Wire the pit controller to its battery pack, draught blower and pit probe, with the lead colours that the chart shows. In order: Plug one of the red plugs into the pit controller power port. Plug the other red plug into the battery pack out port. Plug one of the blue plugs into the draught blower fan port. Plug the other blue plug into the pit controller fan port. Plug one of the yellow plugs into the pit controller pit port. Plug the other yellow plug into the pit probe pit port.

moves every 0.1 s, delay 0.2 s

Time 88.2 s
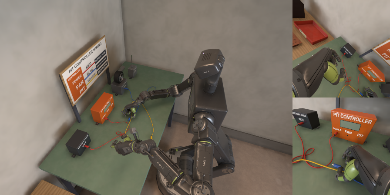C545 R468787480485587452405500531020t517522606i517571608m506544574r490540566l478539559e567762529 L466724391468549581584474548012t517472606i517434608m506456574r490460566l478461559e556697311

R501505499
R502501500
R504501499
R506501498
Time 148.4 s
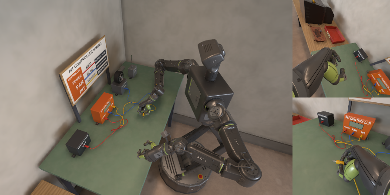C545 R496774479494586449401502515002t517534606i520556608m507545564r490543557l478542552e535728573 L498724378443549566563474573012t517472606i517434608m506456574r490460566l478461559e610697333

R489492551499515499500e524474526
R493493552499516498500
R496495552499517498500
R500496550499518498500
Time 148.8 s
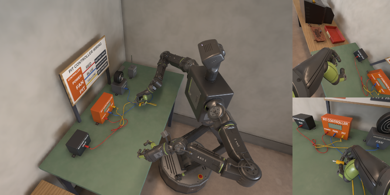C545 R490770501484585450407504536002t517534606i520556608m507545563r490543556l478542551e546717586 L498724378443549566563474573012t517472606i517434608m506456574r490460566l478461559e610697333

R503497547499518498500
R506500544499518498500
R508501542499519499500
R509501540500519499500
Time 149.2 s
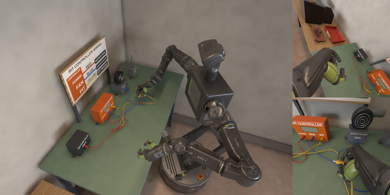C545 R490769521475585453418507557002t517534606i520556608m507545563r490543556l478542551e558708594 L498724378443549566563474573012t517472606i517434608m506456574r490460566l478461559e610697333

R509501540500519498500
R509501540499518498500
R509501539499518498500
R509501539499518498500
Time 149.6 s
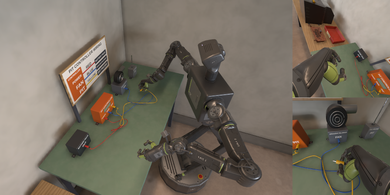C545 R494769542463585462441510580002t517534606i520556608m507545563r490543556l478542551e567700597 L498724378443549566563474573012t517472606i517434608m506456574r490460566l478461559e610697333

R509501540499519498500
R509501540499519498500
R509501539499518498500
R509502540499518498500
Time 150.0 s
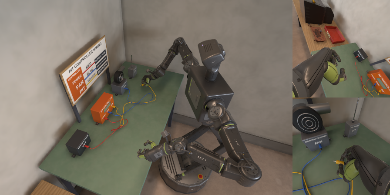C545 R497770560456585472465513593002t517534606i520556608m507545563r490543556l478542551e573693598 L498724378443549566563474573012t517472606i517434608m506456574r490460566l478461559e610697333

R509502540499519498500
R509501540499519498500e510496500
R509501539499518498500
R508501539500518498500
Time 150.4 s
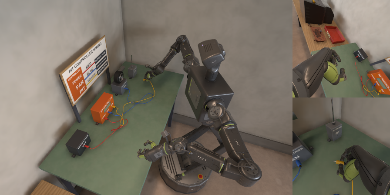C545 R501771578452586483493515599002t517534606i520556608m507545563r490543556l478542551e578688599 L498724378443549566563474573012t517472606i517434608m506456574r490460566l478461559e610697333

R508501539500519498500
R505502537499518498500
R501505534499516498500
R492510527500512499500
